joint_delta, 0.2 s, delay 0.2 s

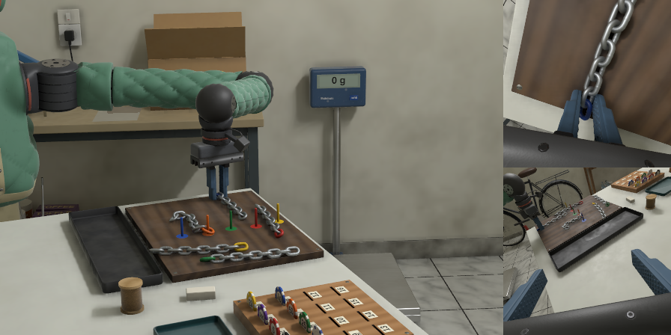R joints 49 43 -26 128 -102 65 9, 687 -109 186, 46 80 -39, 85 -53 -7, 110. L joints 81 67 -73 108 -91 99 44, 717 438 14, -1 -1 -100, 6 -100 1, 17. Torso joints 444. Camera 2372 -289 617, -86 42 -29, 45 89 -2

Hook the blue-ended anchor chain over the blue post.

L501499501498501502499483
